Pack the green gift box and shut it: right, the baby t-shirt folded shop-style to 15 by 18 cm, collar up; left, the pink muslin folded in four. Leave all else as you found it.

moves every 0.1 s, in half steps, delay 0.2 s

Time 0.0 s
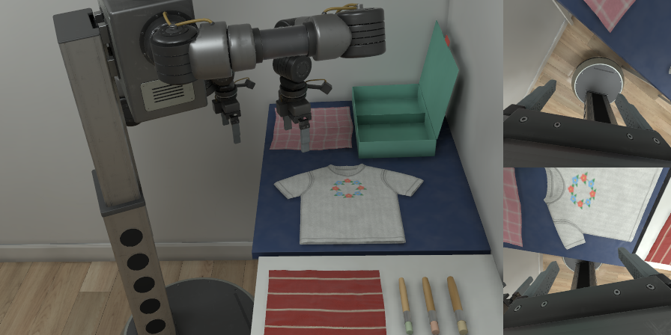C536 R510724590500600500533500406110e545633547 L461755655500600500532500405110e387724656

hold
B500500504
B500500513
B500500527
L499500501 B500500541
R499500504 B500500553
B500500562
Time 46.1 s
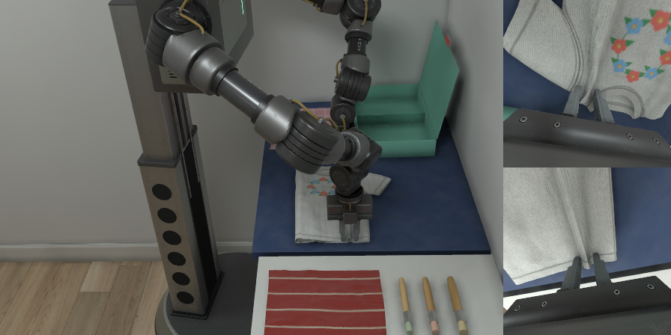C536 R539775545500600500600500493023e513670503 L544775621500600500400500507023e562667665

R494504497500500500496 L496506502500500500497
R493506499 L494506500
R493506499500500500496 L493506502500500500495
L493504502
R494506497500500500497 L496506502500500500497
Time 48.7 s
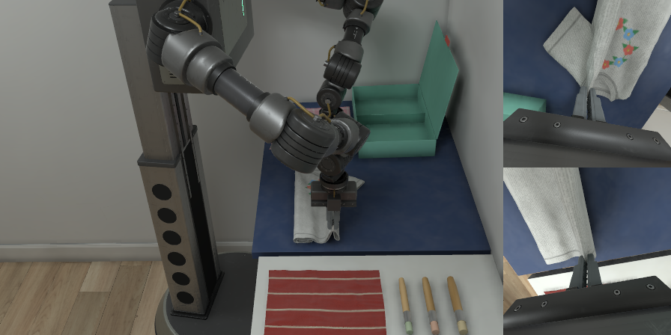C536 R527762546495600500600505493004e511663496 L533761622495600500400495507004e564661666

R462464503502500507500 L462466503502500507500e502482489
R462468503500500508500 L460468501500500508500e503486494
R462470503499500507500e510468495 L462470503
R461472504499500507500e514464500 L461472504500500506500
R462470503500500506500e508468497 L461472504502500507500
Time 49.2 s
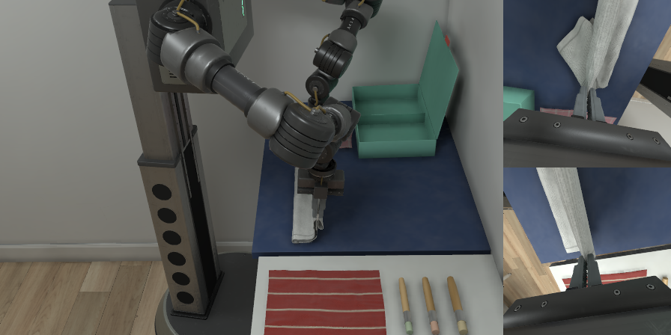C536 R518753546490599501599510493004e510659493 L524753622490599501401490507004e565657664

R459474503502500507500 L459474503502500507500
R458476501502500507500 L459474503502500507500
R462480503500500506500 L460480501500500506500
R468482502500500506500e506484503 L465484503500500506500
R476488502e509478503 L475490504
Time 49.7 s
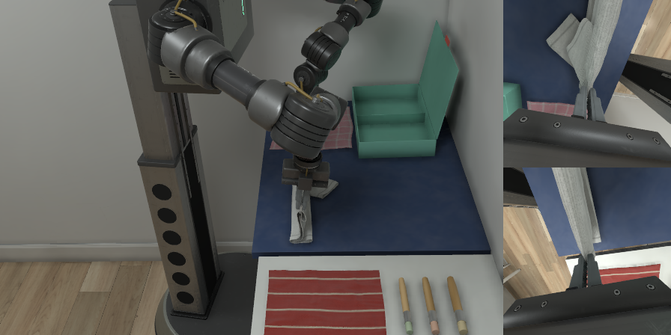C536 R507746547485599501599515492004e511653492 L513746623485599501401485507004e565655660

R484492502500500503500e509482505 L486492503500500503500
Re506492505
R497500500
hold
L500500500
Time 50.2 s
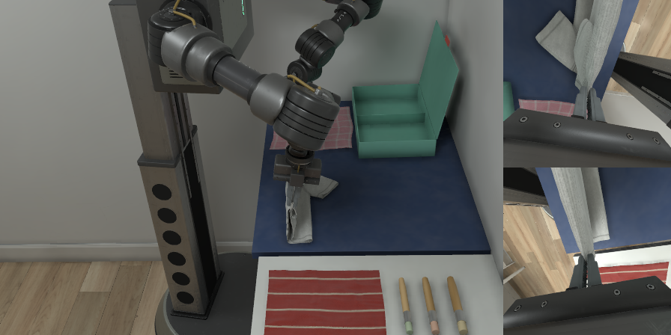C536 R503744547483598501598517492004e512649493 L509744624483598501402483507004e565655659

hold
hold
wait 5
R499500501500500506500 L497498500500500506500
R499498501500500508500 L494498500500500511500
R499498501500500514500 L492496500501500517500
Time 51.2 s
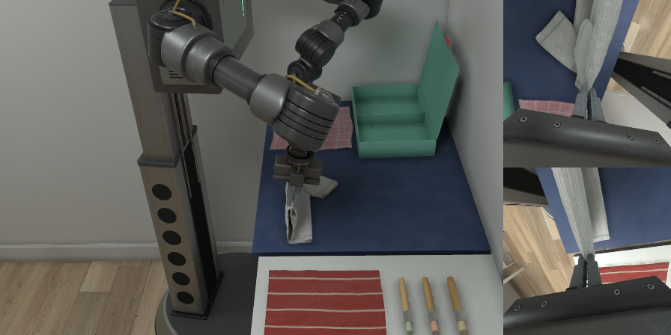C536 R504744547483598501598517492004e512649492 L509744623483598501402483507004e565655659

R497498500501500517500 L489494500501500523500
R496498502501500520500 L487494502501500525500
R496498502501498520500 L487494502502500524500
R497498500502498516500 L492494500501500520500
R497498500500500511500 L493496499500500514500
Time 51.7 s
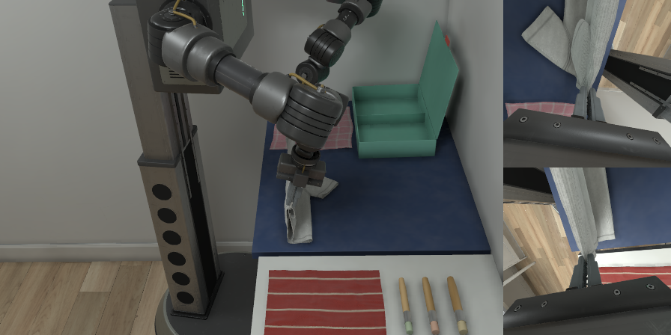C536 R503744548471596502595529493004e514649494 L507743624467594502406467507004e566656666

R500502500 L497500500
R503504500500500503500 L500504500
R504508498500500503500 L508510500
R508512500502500504500 L513514498
R511516500502500504500 L517518499
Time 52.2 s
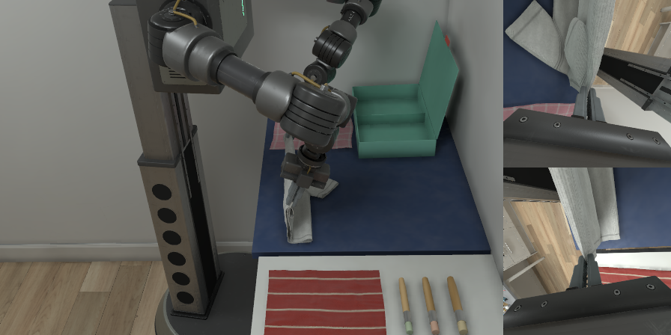C536 R503744548462592502592538493004e516650496 L506743624458591503410458507004e566658669

R516518498500500503500 L520520499
R517518499500500503500 L523522499
R517518499 L523522499
R520520499 L523522499
R521520498499500501500 L523522499e499502499
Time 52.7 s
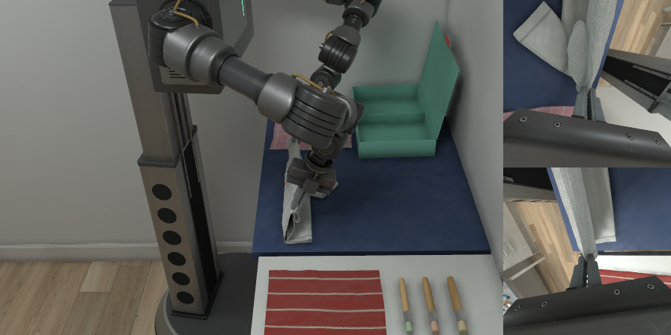C536 R506748547459591503591541494004e517652498 L511748623458591503410458507004e565660671

R521520498 L523522499
R523520499 L524520498
R523522499 L523522499
R523520499501500501500 L524522498
R521522498 L524522498
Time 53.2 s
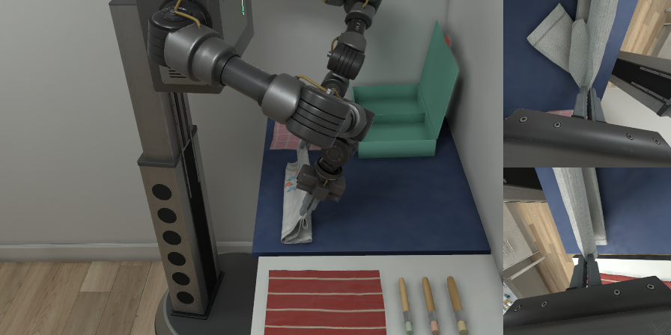C536 R511753547458591503591542493004e519655501 L516753623458591503410458507004e565661671

R521522498500500500500 L524520498
R521522498 L524522498
R520520499 L523520499
R514514500 L514514500
hold
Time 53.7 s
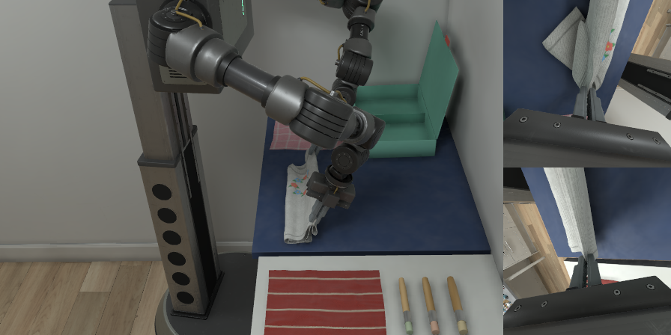C536 R517759547458590503590543494004e520658505 L522759622458591503410458507004e564663670

hold
hold
hold
hold
hold
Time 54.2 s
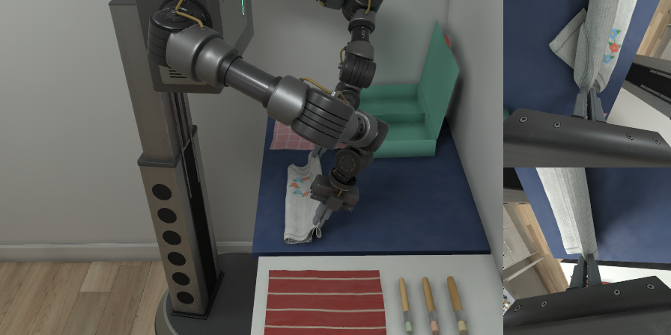C536 R519761547458591503590542494004e521659507 L524761622458591503410458507004e564664670

R503502500 L503500500
R506502500 L508500500
R510506498500500503500 L514502500
R516508498 L520506499
R521512498 L525510499500502500500
R524514498 L528512499
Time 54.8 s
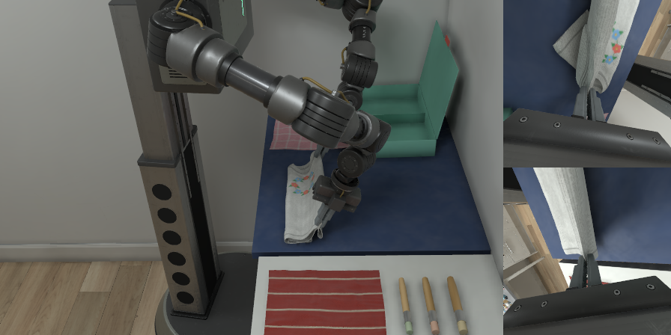C536 R520762546457590503590543494004e521659508 L526761622458591503410458506004e564663670

R525514499500500503500 L527512498
R527516498 L527514498
R528516499 L527516498
R527518498 L525518499
R525516499500500500500 L524518498
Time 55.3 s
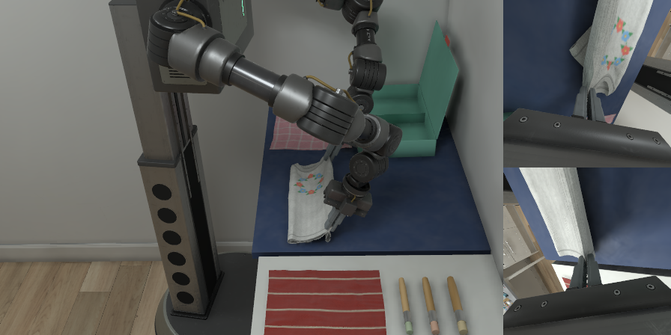C536 R527765546455589503589545494004e524661513 L533764622458591503410458507004e564664669

R524516498 L523518499
R524516498 L523516499
R524516498 L523516499
R521514501 L518516498
R517512499 L516514498
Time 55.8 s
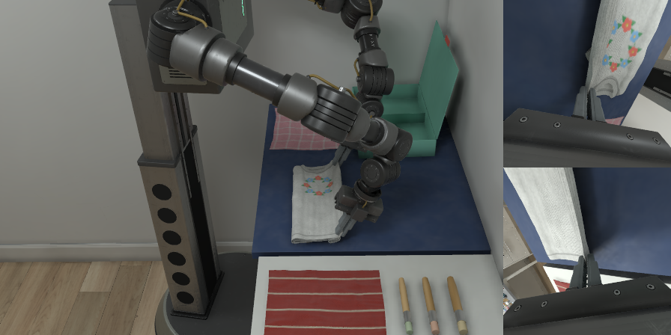C536 R533770545455589503589545493004e526664520 L539769621458591503410458507004e563666666

R511508500 L511510500
R507504498 L506506500
L501504501
R500500500500500503500
hold
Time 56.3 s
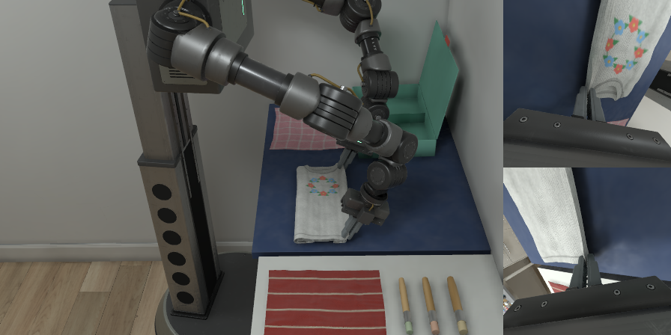C536 R537772545455589503589545493004e528666525 L542772621458591503410458507004e562667664

hold
hold
hold
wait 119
R500498500500500500510 L500498500500500500510
R500498500500500500518 L500498500500500500518
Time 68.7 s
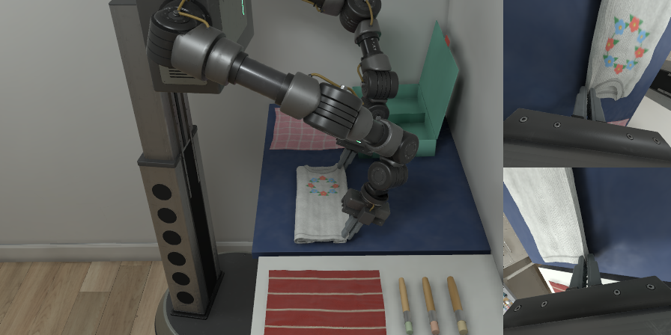C536 R537772545454589503589546494004e528667526 L542772621458591503410458507004e562667664

R500496500 L500496500
hold
R500496500 L500496500
R500496500 L500496500
R500494500 L500494500
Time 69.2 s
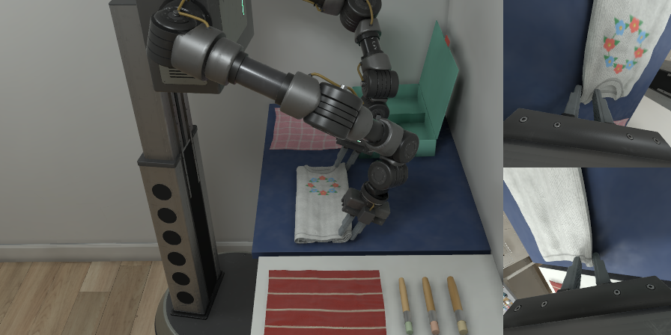C536 R537771545454589503589546493022e528666526 L542771621458591503410458507022e562667664

R500490500500500500503 L500490500500500500503e506488497
R500484500e503480491 L503484500
R501476501500500500506 L506476500500500500503
R503472500 L503472500
R503470500 L501470499500500500503
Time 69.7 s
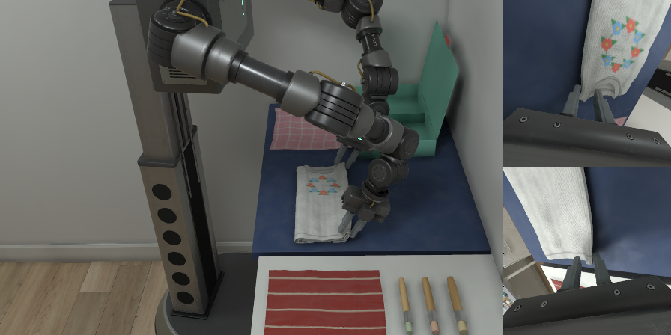C536 R537769545454589503589546493028e528664525 L543768621458591503410458507028e563665664

R503474500 L501474499500502500500
R503478500501496499505 L500478500499506499503
R503482503507484496500 L494484500494516495500
R503484506513474495503 L493486499493526490503
R505486510513470495500 L484488496491532489500
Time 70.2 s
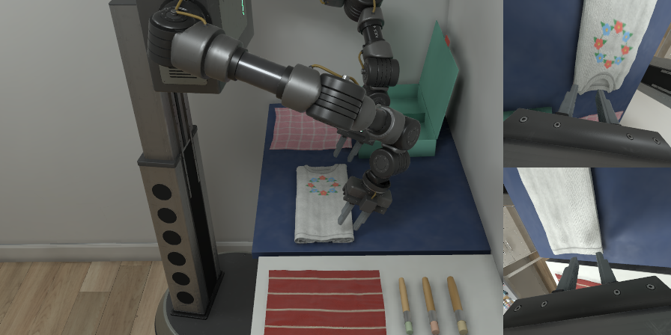C536 R538762545455589503589545496033e529659522 L543762621459591504410459510034e565660666

R506488514513468495503 L477488492490534488503
R506490520514468494500 L469490490490534488500
R506490522514468494503 L466490487490532488503
R506488525514468494500 L461492486490534488500
R507490528514468494503 L460492484490534488503e496486469
